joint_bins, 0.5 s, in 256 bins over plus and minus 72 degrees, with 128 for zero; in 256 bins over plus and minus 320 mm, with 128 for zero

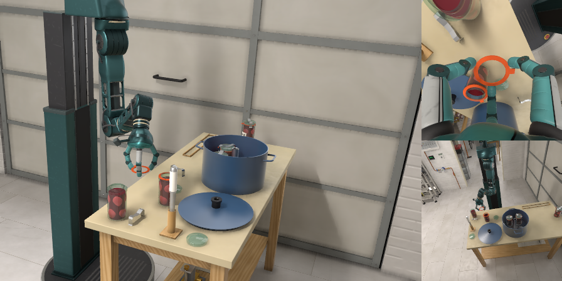R joints 32 -3 135 -22 -98 -152, 303 -188 146, 0 2 -100, -35 94 1, 65, tips 0 -40 153, 36 21 152, -35 20 152. Torso joints 699. Base. Camera 957 -1524 793, -26 91 -33, 95 30 7

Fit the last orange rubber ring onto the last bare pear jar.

162 148 108 138 132 115 108 128 128 128 128 128 128 128 128 128 128 128 128 128
